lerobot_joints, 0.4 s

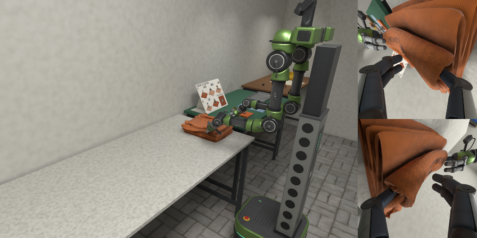R joints 0 -8 95 21 -50 -102, 528 -76 899, 37 83 -42, -51 56 65, 60, tips 0 -39 145, 12 38 146, -12 38 147. L joints 3 -9 96 20 -50 -101, 531 103 899, 43 -80 -43, 47 60 -65, 60, tips 0 39 146, 12 -38 146, -12 -38 147. Torso joints 728. Base. Camera -377 1723 1670, 57 -74 -36, -79 -62 3
{"right_j1.pos": 0.0, "right_j2.pos": -7.6, "right_j3.pos": 95.1, "right_j4.pos": 20.9, "right_j5.pos": -50.0, "right_j6.pos": -102.1, "right_grip.pos": 48, "right_thumb_x.pos": 0.0, "right_thumb_y.pos": -39.3, "right_thumb_z.pos": 145.1, "right_index_x.pos": 11.5, "right_index_y.pos": 38.3, "right_index_z.pos": 146.2, "right_middle_x.pos": -11.5, "right_middle_y.pos": 38.3, "right_middle_z.pos": 146.5, "left_j1.pos": 3.1, "left_j2.pos": -8.6, "left_j3.pos": 96.2, "left_j4.pos": 19.7, "left_j5.pos": -49.7, "left_j6.pos": -100.8, "left_grip.pos": 48, "left_thumb_x.pos": 0.0, "left_thumb_y.pos": 38.8, "left_thumb_z.pos": 146.2, "left_index_x.pos": 11.5, "left_index_y.pos": -38.4, "left_index_z.pos": 146.5, "left_middle_x.pos": -11.5, "left_middle_y.pos": -38.5, "left_middle_z.pos": 146.6, "t1.pos": 727.7, "forward.pos": 0.0, "left.pos": 0.0, "turn_left.pos": 0.0}

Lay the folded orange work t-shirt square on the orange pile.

{"right_j1.pos": -0.2, "right_j2.pos": -8.0, "right_j3.pos": 94.8, "right_j4.pos": 20.4, "right_j5.pos": -47.7, "right_j6.pos": -102.6, "right_grip.pos": 41, "right_thumb_x.pos": 0.0, "right_thumb_y.pos": -34.7, "right_thumb_z.pos": 145.1, "right_index_x.pos": 11.5, "right_index_y.pos": 34.8, "right_index_z.pos": 146.2, "right_middle_x.pos": -11.5, "right_middle_y.pos": 34.8, "right_middle_z.pos": 146.5, "left_j1.pos": 3.1, "left_j2.pos": -9.3, "left_j3.pos": 96.0, "left_j4.pos": 20.4, "left_j5.pos": -46.9, "left_j6.pos": -102.3, "left_grip.pos": 41, "left_thumb_x.pos": 0.0, "left_thumb_y.pos": 35.5, "left_thumb_z.pos": 145.3, "left_index_x.pos": 11.5, "left_index_y.pos": -34.9, "left_index_z.pos": 146.5, "left_middle_x.pos": -11.5, "left_middle_y.pos": -35.0, "left_middle_z.pos": 146.6, "t1.pos": 727.7, "forward.pos": 0.0, "left.pos": 0.1, "turn_left.pos": 0.0}
